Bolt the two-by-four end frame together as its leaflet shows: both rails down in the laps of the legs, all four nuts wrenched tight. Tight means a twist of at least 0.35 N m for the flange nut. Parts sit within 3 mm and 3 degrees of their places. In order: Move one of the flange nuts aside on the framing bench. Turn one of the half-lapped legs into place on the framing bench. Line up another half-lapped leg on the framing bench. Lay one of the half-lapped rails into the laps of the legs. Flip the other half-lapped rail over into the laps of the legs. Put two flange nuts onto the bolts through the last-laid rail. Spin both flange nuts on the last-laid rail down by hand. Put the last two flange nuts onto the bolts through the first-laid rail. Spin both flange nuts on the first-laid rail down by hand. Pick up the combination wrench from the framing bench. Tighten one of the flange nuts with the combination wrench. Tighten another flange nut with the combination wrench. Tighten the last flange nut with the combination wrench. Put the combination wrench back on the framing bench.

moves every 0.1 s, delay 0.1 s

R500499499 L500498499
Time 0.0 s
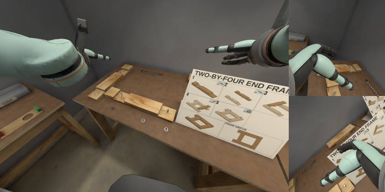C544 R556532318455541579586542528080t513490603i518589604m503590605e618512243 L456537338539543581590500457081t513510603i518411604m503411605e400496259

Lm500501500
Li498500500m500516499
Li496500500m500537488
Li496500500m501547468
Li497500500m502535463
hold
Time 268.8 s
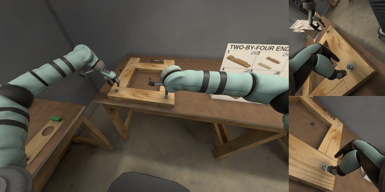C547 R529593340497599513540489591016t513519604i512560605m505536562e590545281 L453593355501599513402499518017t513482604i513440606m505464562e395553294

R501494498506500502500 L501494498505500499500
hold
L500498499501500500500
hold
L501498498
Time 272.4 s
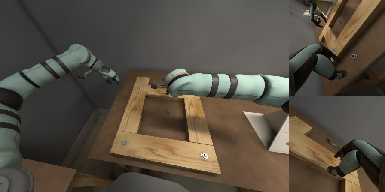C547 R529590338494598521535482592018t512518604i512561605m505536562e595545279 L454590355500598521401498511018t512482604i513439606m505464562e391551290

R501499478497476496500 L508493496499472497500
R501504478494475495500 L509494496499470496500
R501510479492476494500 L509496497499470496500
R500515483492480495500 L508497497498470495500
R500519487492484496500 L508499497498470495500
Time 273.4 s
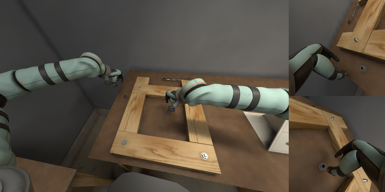C547 R530601322500600500470500595019t512517604i512561605m505536562e606551271 L462590353496599510450506414019t512482604i513439606m505464562e389545289

R500499499 L508507497495470496500
R500499499 L507511498496474497500
L506515498497478498500
L504516497498484499500
L503515498499490500500
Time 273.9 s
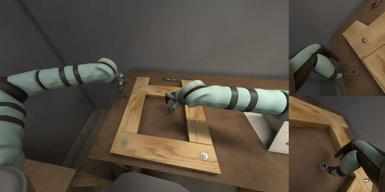C547 R529602322500600500470500595019t512517604i512561605m505536562e606551271 L465595352499600502496502400019t512482604i513439606m505464562e397547296

L501512498499495500500
L500508498
L500504499
hold
hold
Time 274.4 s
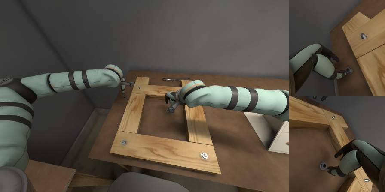C547 R529602322500600500470500595019t512517604i512561605m505536562e606551271 L466602352500600500510500400019t512482604i513439606m505464562e400550298

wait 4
L500497499
hold
hold
hold
R500502498 L500501498500503500500
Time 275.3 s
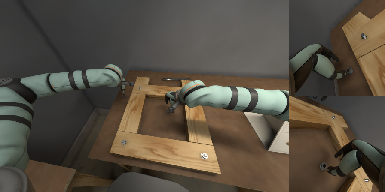C547 R529602322500600500470500596019t512517604i512561605m505536562e606551271 L466602352500600500509500400019t512482604i513439606m505464562e400550298

R501506498 L500503498500507500500
R501511498500499500500 L499506499500512500500
R501516497 L499509499500516500500
R501516497500499500500 L499510499501518499500
R501514497 L498512498501517499500
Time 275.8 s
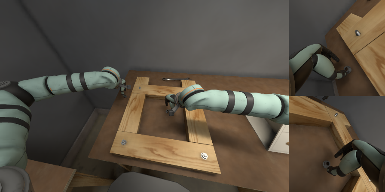C547 R530608321500600500470500595019t512517604i512561605m505536562e606555271 L466605352499600500492500400019t512482604i513439606m505464562e397552296

R500509498 L499512498500512500500
R500505499 L500510499500507500500
L500506499
L500504499500501500500
Le502499502
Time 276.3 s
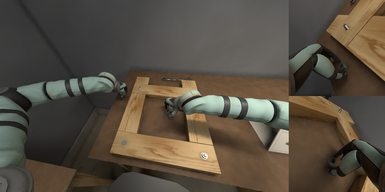C547 R530613321500600500469500595019t512517604i512561605m505536562e606559270 L465612351500600500473500404019t512482604i513439606m505464562e394555293

hold
hold
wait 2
Rt500502500i500498500 Lt500497500i500505500
Rt500505500i500495500 Lt500495500i500507500
Lt500495500i500507499
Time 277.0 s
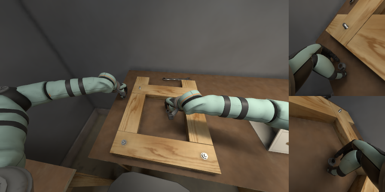C547 R530613321500600500469500595019t512517604i513561605m505536562e606558270 L465612351500600500472500404018t512482604i513440606m505464562e394555293

Rt500504500i500495500 Lt500495500i500507499
Rt500503500i500495500 Lt500496500i500506500
Rt500503500i500495500 Lt500496500
Rt500503500i500495500 Lt500498500i500501500
Rt500503500i501495500 Lt501496499i501504498
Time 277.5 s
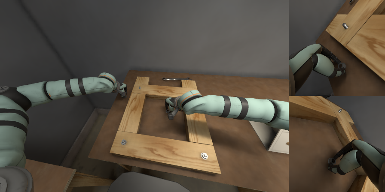C547 R530613321500600500469500595010t513523604i513554605m505536562e606558270 L465612351500600500472500404007t513476605i513448606m505464562e394555293

Rt500504500i501495500 Lt501492498i502508497m500500498
Rt500502500i500497499 Lt501491497i502510497m500500497
Rt501506498i501493497m500500498 Lt500490497
Rt501509497i501491496m500500497 Lm500500497
Lt501491498m500500497
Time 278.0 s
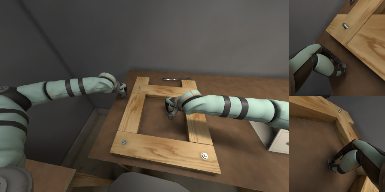C547 R530612321500600500469500595006t513524605i513550605m505537562e606558270 L465612351500600500472500404005t513475604i514450605m505464560e394555293

Rt501510497i502491497m500500497
Lm500500497
Rm500500497
hold
R500498499 Lm500500498
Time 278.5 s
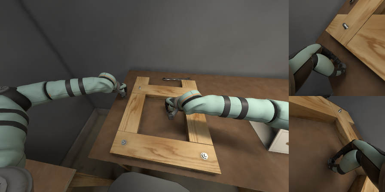C547 R530613321500600500469500595005t513525604i514550605m505537558e606558270 L465612351500600500472500404005t513475604i514450605m505463556e394555293

R500494499m500500498 L500495498
R500489499 L500490498
R500481498 L501484499m500499499
R501474498m500500498 L501477499
R502467500502498500500 L501470499
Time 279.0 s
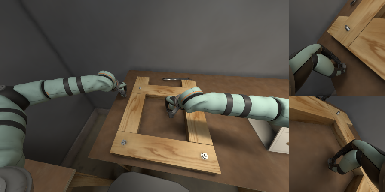C547 R530609321500600500469500595005t513525604i514550605m505537555e606556271 L465610351500600500472500404005t513474604i514450605m505463554e394553293

R504463502503496501500 L502466499501498500500
R510464504506492501500m500501499 L506466500503495499500
R516468507510488500500e516487484 L511467502505491498500
R522475512512483499500 L517472503507486497500
R526481515513478498500 L522478504507482496500
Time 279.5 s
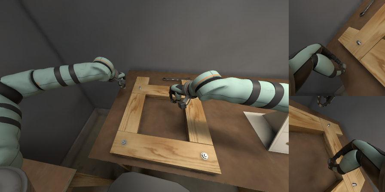C547 R534590323499600510458491590006t513525604i514550605m505538553e612546266 L468592352501600505480505402006t513474604i514450605m505462553e395546294

R530487518512474496500 L525486507505479497500
R532491520509473494500 L528494508503477497500
R533497522504473493500 L528502508498476498500t503491497
R532502523498473492500 L526508508494477500500
R530507522493473493500 L522510507492481501500
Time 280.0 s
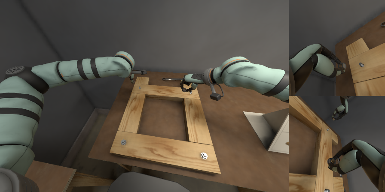C547 R550584335498597526420483558006t513525604i514550605m505538553e619546257 L481586357504599512521511403006t513474604i514450605m505462553e413544305

R527511520489475494500 L517510505493486501500
R522511517487478496500t502509498 L511508503495491501500
R516510513488482497500 L505505501497494501500t500491498
R510507508491488497500
R506504504495493498500
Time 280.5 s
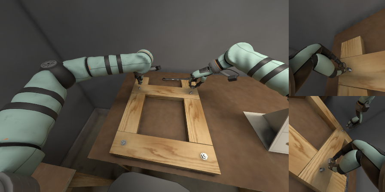C547 R565591345498600505402497520006t514525604i514550605m505538553e607551270 L490592359500600501544501410006t515474604i514449605m505462553e430544310

L499498498
hold
R500499498500500499500
hold
hold
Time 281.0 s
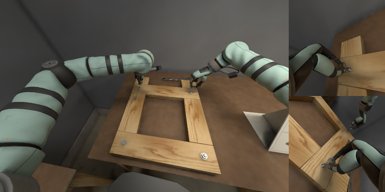C547 R567592346499600501401499513006t514525604i514550605m505538553e602551274 L490592359500600501544501410006t514474604i514449605m505462553e430544310

hold
R498497498 L499499499499500500500
R498497498
R498498498
L499498499
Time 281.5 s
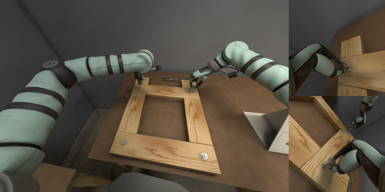C547 R566592346500600501401500513006t514525604i514550605m505538553e602551274 L490592359500600500544500410006t514474604i514449605m505462553e430544310

hold
hold
R500502499t502514496i501487496 L499502499t500487496i501514495
R500507499t502516495i502485495 L499506499t500485495i502516494
R499511500 L499511500t501484495i503516494
R499513500i502484494 L498513501
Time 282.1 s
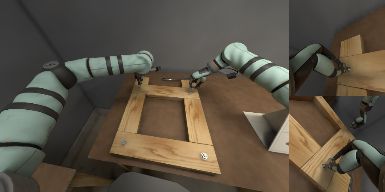C547 R566594346500600501401500513005t514526604i513550605m505538553e602552274 L490594359500600500544500410005t513474604i513450605m505462553e430545310

R499511499 L498511500
R499508499 L499507499
R500505498 L499505499
R500504498 L499504499
L500503498
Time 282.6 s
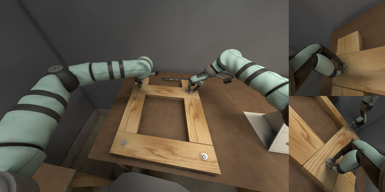C547 R566600347500600501401500513005t514526604i513550605m505538553e601555274 L489600360500600500544500410005t513474604i516450605m505462553e430549310

R499501499 L500502499
hold
Lt505484495
hold
hold
R499498497
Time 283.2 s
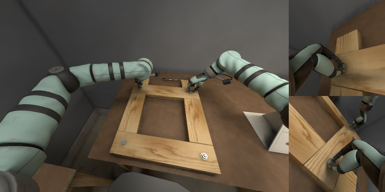C547 R566601347500600501401500513005t514526604i513550605m505538553e601556274 L489601360500600500544500410005t512474604i516451605m505462553e430549310

R500498497t501516494 Lt506483495
hold
hold
hold
R500498497500502500500t501514496i502486495 L500499499501502500500t506485495i500513495
R500498497500513500500t501513496i502487495 L500498499501513500500
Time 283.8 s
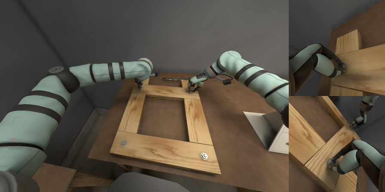C547 R566601347500600501401499514005t513526604i513550605m505538553e602556274 L489601360500600500544500410005t512475605i515451605m505462553e430549310

R500498498500525500500 L500498499500525500500t506486496i500512496
R500498498500531500500t502512497i502488496 L500499499500531499500i501511496
R500498498500532500500t503512497e517488486 L500499499500532499500t503487496
R500498498500532500500t504512497 L500498499500532500500i502511496
R500498498500532501500 L501498499500532500500t500488496
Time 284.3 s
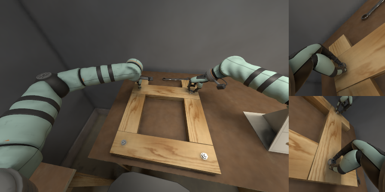C547 R567601347500600500416500555005t511526604i513550606m505538553e611553267 L489601360500600500502500400005t517474605i513450605m505462553e420553308

R500498498500531501500 L501498499501531499500t499488496
R500498498500531500500i502488496 L500498499501531499500
R500498498500532500500 L500498499500531499500
R500498498501532500500 L500498499500531500500
R500498498501532500500 L500498499501531500500
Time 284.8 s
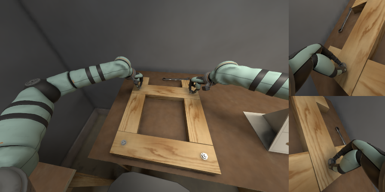C547 R567601346500600500468500595005t512526604i513551606m505538553e614543263 L489601360500600500439500420005t517474604i513450605m506462553e411556304

R500498498500531500500 L500498499500531500500t498488497
R499499498500531500500 L500498499500532500500
R499499498500532500500 L500498498501532500500
R499498498500532500500 L500498498501531500500
R499498498500532499500e478491517 L499499499500531500500
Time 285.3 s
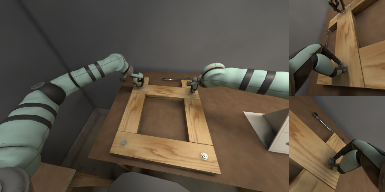C547 R567601346499600500527500596005t512526604i513551606m505538553e609539267 L490601360500600500405500469005t516474605i513450605m505462553e413560304

R499499498500532499500 L499498499500532500500
R499498498500530499500 L499498498501529500500t497489497i502512496
R499498498500518500500 L500499498501518501500
R499498498500506500500 L500498499500506501500
hold
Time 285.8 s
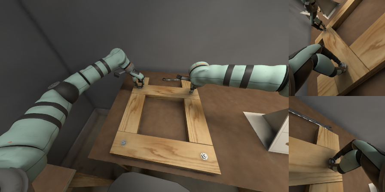C547 R567602346499600500567500574005t512526604i513551606m505538553e600536274 L490601360501600500401501514005t515474605i513449606m506462553e423563307

Rt504511497i502488496
Rt502508498i501491497 Lt498492498i501510497
Rt500503499i500497499 Lt499497499i500503499
Rt499500500i500501500 Lt500501500i500499500
Rt500498500i500501500 Lt500501500i500499500
Rt500498500i500501500 Lt500502500i500498500
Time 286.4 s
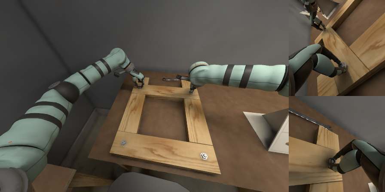C547 R567602346500600500567500574007t513526604i513553606m505538553e599535274 L490601360500600500401500515007t515475605i513448606m506462553e424562308

Rt500497500i500501500 Lt500503500i500498500
R500499499t500494500i500506499m500500501 Lt500505500i500494500m500500501
Rt500496500m500500503 Lt499504500m500501504
Ri500504500m500499506 Lt498502500m500501503
Ri500501500m500500505 Li500499500m500500505
Rm500500505 Lm500500505
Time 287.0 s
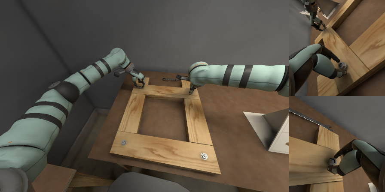C547 R567602346500600500567500574015t513520604i513559605m505537556e599535275 L490601360500600500401500515015t514480605i513441606m506463556e424562308

Rm500500504 Lm500500505
R500498499500497500500m500499503 L500498498500497500500
R500497499500480500500m500500501 L499497499500480500500
R500496499500462500500m500500501 L499497499500462501500
R500496498501455500500 L500496498500455500500
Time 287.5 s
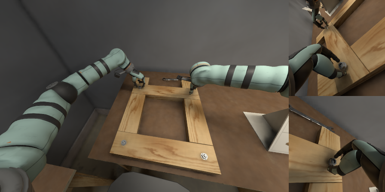C547 R567602346500600499557501582015t512520604i513559605m505537562e602536272 L490601360500600500400500501015t513480605i513441606m506464562e420562306

R501498498501453500500 L500497498501453499500
R501499499500452501500 L500498498500453500500m500500501
R501499500500452501500 L500499498500454499500
R501498501501452501500 L500499499500453499500
R500498501501453501500 L500498499500453500500
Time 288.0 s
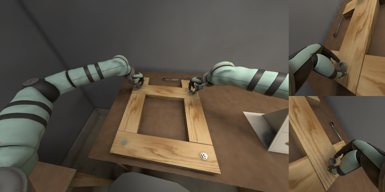C547 R567601346501600499472501596015t513520604i513559605m505537562e614543264 L489601360499600500436499423015t513480605i513441606m506464562e411555304

R500498500501453501500 L500498499500453500500
R499498499500453501500 L500499499500452500500e532489512
R499500498500452501500 L500500499500452501500
R499501498500455501500 L499500499500456501500
R498500499501473500500 L499499499500473501500
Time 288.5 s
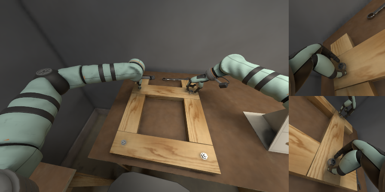C547 R567601346500600500407500537015t513520604i513559605m505537562e607554270 L489601360501600500521500402015t513480605i513441606m506464563e424549309

R498498498501491499500 L499498498500490501500
hold
hold
hold
L500499500
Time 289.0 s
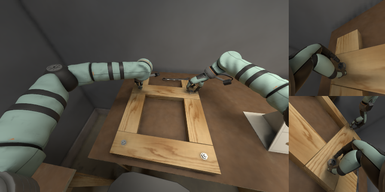C547 R566601346500600501401499513015t513520604i513559605m505537562e602556274 L489601360500600501545501410015t513480605i513441606m506464563e430548310

R500500500
hold
hold
hold
Rt500505500i500495500 Lt499493499i500507499
hold
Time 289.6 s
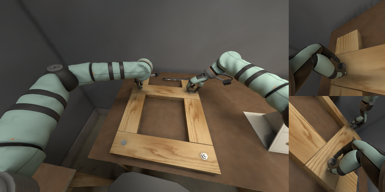C547 R567602346500600501401500513015t513520604i513559605m505537562e602556274 L489601360500600501545501410015t513480605i513441606m506464563e430548310

Ri500495500 Lt500494500i500507500
Rt500504500i500495500 Lt500501500i500505500
Rt500504500i500495500 Li500505500
Rt500504500i500499500 Lt501496499i501503499
Ri501496499 Lt501491498i501507497m500500498
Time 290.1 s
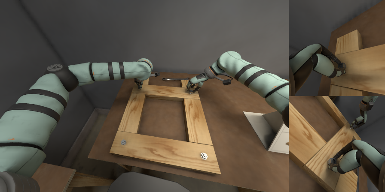C547 R567602346500600501401500514006t513525605i513553606m505537562e602556274 L489601360500600501545501410008t512477605i513449606m506464563e430548310

Rt501507497i502492497m500500498 Lt501487497i502511496m500500497
Rt501511496i502488496m500500497 Li502511496
Lm500500497
R500498499500507500500t501511497m500500497 L499498499500508500500m500500497
R500498499499520500500i502489497e513495491 L500498499500521500500
R500498499500529500500m500500497 L500498499500530500500t501488496m500500497
R500499499500531500500 L499498499500532500500
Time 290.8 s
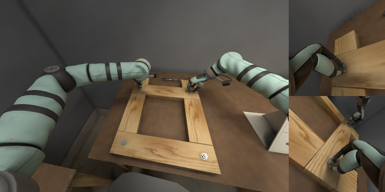C547 R567602346500600500404500528005t513526604i514551605m505537558e605555271 L489601360500600500530500405005t513475605i514450605m506463558e426549309

R500499498500531500500 L500498499500532500500
R500499498501531500500t503512496m500500498 L500498499500533499500t500489497m500500498
R500499499501532500500 L499498499500533499500
R500499499500532501500 L500498499501532499500
R500499498500531501500t503512497i500490496m500500498e499480500 L500498499500532499500m500499498
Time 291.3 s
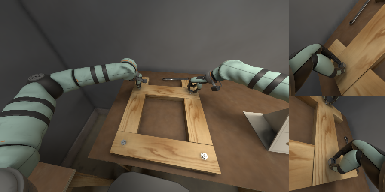C547 R567602347500600500437500577005t512526604i515551606m506537555e614548264 L489601360499600500469500405005t513474604i514449605m506463555e414553306

R500499498500531500500 L499498499500532500500
R500499499500531500500 L500498499500533500500
R500499499500532500500 L500498499500533499500
R500499499500532500500 L499498499500532499500
R500499499500531500500 L499498499500532500500
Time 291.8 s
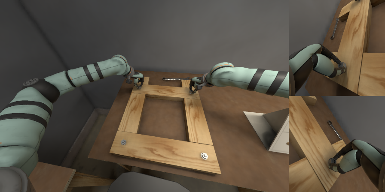C547 R567601346500600500492500600005t512526604i513551605m506537553e612538265 L489601360500600500419500441006t513474604i514449605m506462553e411557304

R500498498500531500500 L500498499500533500500
R500499499500532500500 L500498499500533500500
R500499499500532500500 L500499499500532500500
R500499498500532500500 L500499498500532501500
R499499499500524500500 L500498498500526501500
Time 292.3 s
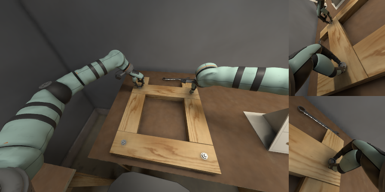C547 R567601346500600501550500587005t513526605i513551605m506537553e604535271 L490601360500600500400500499005t514473604i513448605m506462553e419561307

R499498499500511499500
L500498498500503500500
hold
hold
Rt502506499i501495499 Lt499495498i501506498
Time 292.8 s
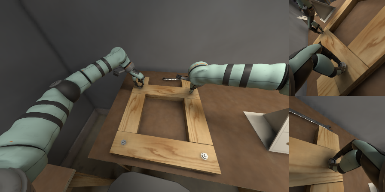C547 R567601346500600501568499574005t512526605i513551605m506537553e599534275 L490601360500600500403500523005t514473604i513448605m506462553e425562308

Rt501500500i500499500 Lt501500500i500501500
Rt500499500i500501500 Lt500501500i500499500
R500499499t500498500i500501500 Lt500501500i500498500
Rt500498500i500502500 Lt500502500i500498500
Rt500497500i500503500 Lt500503500i500498500
Rt501496500i500505500m500500503 Lt500504500i500496500m500501504
Lt499503500m500500505
Rm500500505 Lt499502500m500500505
Rm500500505 Lm500500505
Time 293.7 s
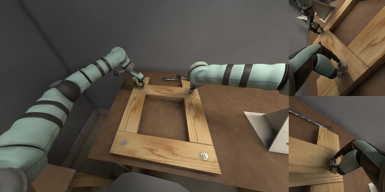C547 R567602346500600501567499574014t513520605i513557605m506537555e599534275 L490601360500600500403500523013t514478604i513443606m506463556e425561308

R500498499500490501500m500500505e506501496 L499498499500489501500t499501500i499500500m499501504
R500497499500470501500m500500504 L499497500500469501500m499501504
R500496498500457500500 L499496499500455500500m500500502
R500497498500453500500 L500496498500451499500
R500498499500452500500 L500497498500451499500
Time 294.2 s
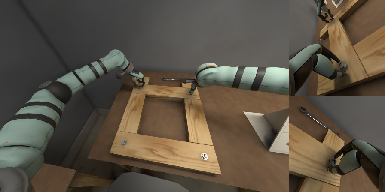C547 R567601346500600500543500590015t513520605i513558605m506537562e607536269 L489601360498600500400498491014t513480604i513442606m505464562e416560305

R501498500501452501500 L500499498500452499500
R501499500501453501500 L500499499500452499500
R500499500500453501500 L500498499500452500500
R500498500500453501500 L500498499500451500500
R499498499500452501500 L500499499500451500500e529489511
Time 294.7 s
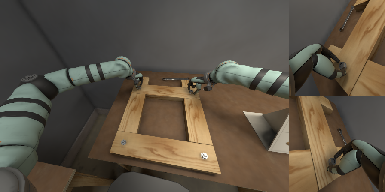C547 R567601346501600499447501585015t513520605i513558605m506537562e614544264 L489601360500600499456499410014t513480604i512442606m506463562e412552305

R499499499500452501500 L500499499500451501500
R499500499500453501500 L500500498500450501500
R499501498500464501500 L499500498500462501500
R498499498501483500500 L499499499500482501500
hold
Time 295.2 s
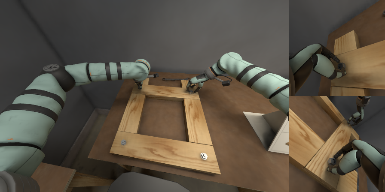C547 R567602347499600500401499517015t513520605i513558605m506537562e602555273 L489602360501600500541500409014t513480604i512442606m506463562e429547310

L499497497500500501500
hold
L500499499
Rt500506500i500495500 Lt500495500i501507500
hold
